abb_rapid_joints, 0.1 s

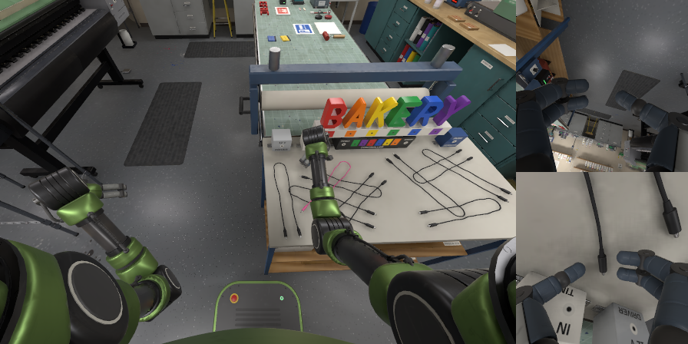R joints -2 26 81 -28 -77 -129, 679 -246 17, 7 6 -100, -66 76 0, 37, tips 0 -29 130, 12 25 130, -12 25 130. L joints 42 7 134 -12 -104 -120, 426 482 164, 48 -11 -87, -11 98 -19, 31, tips 0 25 130, 12 -24 131, -12 -24 131. Torso joints 575. Base. Head 0 55. Camera 106 1 750, 57 0 -82, 0 -100 0
T_ROB_R: MoveAbsJ [-1.5,25.7,81.4,-27.6,-77.3,-128.6], vmax, fine, tool0;
T_ROB_R: g_MoveTo 37.0;
T_ROB_R: Set_thumb [0.0,-28.8,129.9];
T_ROB_R: Set_index [11.5,25.4,130.4];
T_ROB_R: Set_middle [-11.5,25.2,130.4];
T_ROB_L: MoveAbsJ [41.8,6.8,134.4,-12.1,-104.2,-119.9], vmax, fine, tool0;
T_ROB_L: g_MoveTo 31.5;
T_ROB_L: Set_thumb [0.0,25.0,129.6];
T_ROB_L: Set_index [11.5,-23.6,130.6];
T_ROB_L: Set_middle [-11.5,-23.6,130.6];
Set_torso [575.2];
Set_base [0.0,0.0,0.0];
Set_head [-0.1,55.0];

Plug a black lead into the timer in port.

T_ROB_R: MoveAbsJ [-1.6,26.5,82.6,-27.4,-79.1,-129.5], vmax, fine, tool0;
T_ROB_R: g_MoveTo 32.7;
T_ROB_R: Set_thumb [0.0,-25.9,129.4];
T_ROB_R: Set_index [11.5,24.8,130.8];
T_ROB_R: Set_middle [-11.5,24.2,130.5];
T_ROB_L: g_MoveTo 31.6;
T_ROB_L: Set_thumb [0.0,25.2,129.4];
T_ROB_L: Set_index [11.5,-23.6,130.3];
T_ROB_L: Set_middle [-11.5,-23.6,130.3];
